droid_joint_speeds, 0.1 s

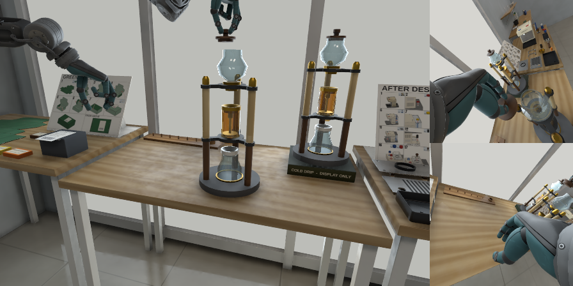R joints -9 29 -34 111 36 -54 -32, 323 -70 997, 0 0 -100, 42 91 0, 33, tips 15 23 124, 23 71 126, 6 71 126, -10 40 66. L joints 47 20 -50 87 5 -105 83, 623 183 1218, 4 5 -100, -66 -75 -6, 14, tips 15 -31 124, 24 -57 126, 6 -61 126, -10 -43 55. Torso joints 660. Base. Camera 1059 -551 1146, -51 80 -32, 84 54 1

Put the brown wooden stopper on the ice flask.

[0.00, 0.00, 0.00, 0.00, 0.00, 0.00, 0.00, 0.65, 0.000, 0.000, 0.000, 0.000, 0.000, 0.000, 0.000, 0.000, 0.000, 0.000, 0.000, 0.000, 0.23, -0.38, -0.08, -0.67, -0.08, 0.37, -0.08, 1.00, -0.003, -0.019, -0.005, 0.000, 0.000, 0.000, -0.005, 0.008, -0.010, 0.000, 0.000, 0.000, 0.001, 0.000, 0.000, 0.00]
